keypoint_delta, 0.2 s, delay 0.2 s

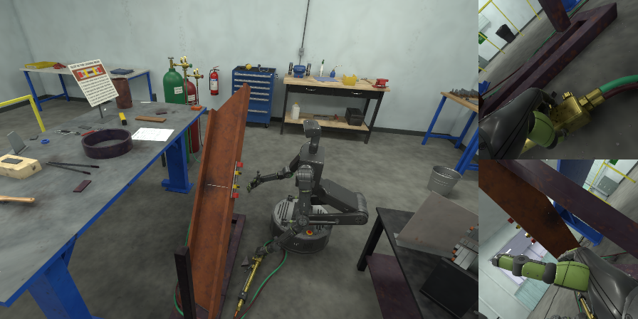R 181 1246 1667, 34 -18 -92, -93 -18 -31, 79, tips 115 6 68, 21 100 126, 4 100 126, -12 100 121, -33 99 105. L 221 1647 1292, 0 100 3, 93 1 -38, 23, tips 16 -23 124, 17 -77 126, 6 -44 64, -10 -41 57, -21 -40 52. Base. Camera 1703, 2 50 86, 100 -3 0

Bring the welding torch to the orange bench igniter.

R500500500501499500501499500 L490444488499496536526496524t503465487i503536488m500499498r499498499l500498498 B500500500
